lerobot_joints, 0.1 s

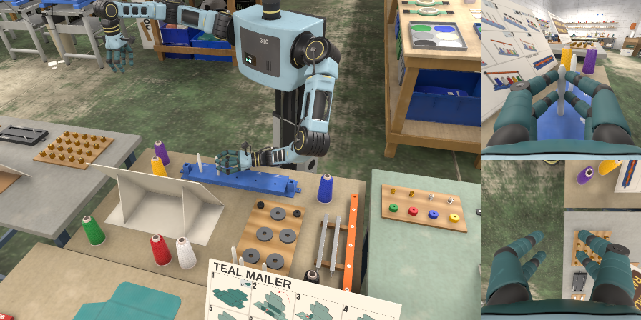R joints 115 80 -98 90 94 -106 -21, 434 -481 410, 0 0 -100, 86 51 0, 49, tips 19 -33 131, 19 33 131, -19 33 131, -19 -33 131. L joints 38 25 -124 89 -80 -70 -137, 341 -27 89, 76 -65 -1, -65 -76 2, 6, tips 19 12 130, 19 -10 130, -19 -10 130, -19 12 130. Torso joints 830. Base. Camera 939 844 968, -49 -60 -64, -74 67 -7
{"right_j1.pos": 114.7, "right_j2.pos": 79.9, "right_j3.pos": -98.4, "right_j4.pos": 89.5, "right_j5.pos": 94.1, "right_j6.pos": -105.8, "right_j7.pos": -20.8, "right_grip.pos": 44, "right_thumb_x.pos": 18.6, "right_thumb_y.pos": -32.6, "right_thumb_z.pos": 130.8, "right_index_x.pos": 18.6, "right_index_y.pos": 32.8, "right_index_z.pos": 131.0, "right_middle_x.pos": -18.6, "right_middle_y.pos": 32.8, "right_middle_z.pos": 131.0, "right_ring_x.pos": -18.6, "right_ring_y.pos": -32.8, "right_ring_z.pos": 131.0, "left_j1.pos": 38.4, "left_j2.pos": 25.0, "left_j3.pos": -123.8, "left_j4.pos": 88.6, "left_j5.pos": -80.4, "left_j6.pos": -70.5, "left_j7.pos": -136.6, "left_grip.pos": 5, "left_thumb_x.pos": 18.7, "left_thumb_y.pos": 12.3, "left_thumb_z.pos": 129.7, "left_index_x.pos": 18.6, "left_index_y.pos": -9.8, "left_index_z.pos": 130.4, "left_middle_x.pos": -18.6, "left_middle_y.pos": -10.3, "left_middle_z.pos": 130.2, "left_ring_x.pos": -18.6, "left_ring_y.pos": 11.8, "left_ring_z.pos": 130.3, "t1.pos": 829.7, "forward.pos": 0.0, "left.pos": 0.0, "turn_left.pos": 0.0}

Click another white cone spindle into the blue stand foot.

{"right_j1.pos": 114.7, "right_j2.pos": 79.8, "right_j3.pos": -98.3, "right_j4.pos": 89.4, "right_j5.pos": 94.1, "right_j6.pos": -105.9, "right_j7.pos": -20.8, "right_grip.pos": 44, "right_thumb_x.pos": 18.6, "right_thumb_y.pos": -32.8, "right_thumb_z.pos": 130.8, "right_index_x.pos": 18.6, "right_index_y.pos": 33.2, "right_index_z.pos": 131.1, "right_middle_x.pos": -18.6, "right_middle_y.pos": 33.2, "right_middle_z.pos": 131.1, "right_ring_x.pos": -18.6, "right_ring_y.pos": -33.1, "right_ring_z.pos": 131.1, "left_j1.pos": 38.1, "left_j2.pos": 24.7, "left_j3.pos": -123.8, "left_j4.pos": 87.7, "left_j5.pos": -80.3, "left_j6.pos": -70.3, "left_j7.pos": -136.3, "left_grip.pos": 0, "left_thumb_x.pos": 18.1, "left_thumb_y.pos": -7.9, "left_thumb_z.pos": 120.3, "left_index_x.pos": 18.6, "left_index_y.pos": 24.1, "left_index_z.pos": 106.4, "left_middle_x.pos": -18.6, "left_middle_y.pos": 21.7, "left_middle_z.pos": 109.2, "left_ring_x.pos": -18.6, "left_ring_y.pos": -22.1, "left_ring_z.pos": 108.2, "t1.pos": 829.3, "forward.pos": -0.1, "left.pos": -0.1, "turn_left.pos": 0.0}
